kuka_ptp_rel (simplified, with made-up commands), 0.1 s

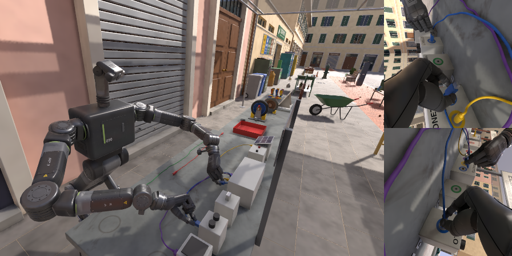R joints 71 39 -79 88 59 -21 -55, 648 -97 54, 86 1 -51, -2 100 0, 0, tips 16 37 125, 17 53 126, 7 45 62, -10 42 56, -22 42 50. L joints 73 43 -70 81 89 -42 -74, 642 172 63, 66 1 -75, -2 100 0, 6, tips 15 -33 124, 16 -61 125, 7 -45 62, -10 -43 56, -22 -42 51. Torso joints 269. Base. Camera 894 -563 653, -47 80 -38, 85 53 5

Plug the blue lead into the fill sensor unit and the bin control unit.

R: PTP_REL {A1 -0.96, A2 0.45, A3 1.07, A4 1.57, A5 -2.29, A6 -0.88, A7 1.72}
L: PTP_REL {A1 0.01, A2 0.09, A3 -0.01, A4 0.16, A5 -0.07, A6 0.02, A7 0.11}
L: GRIP(0.0)
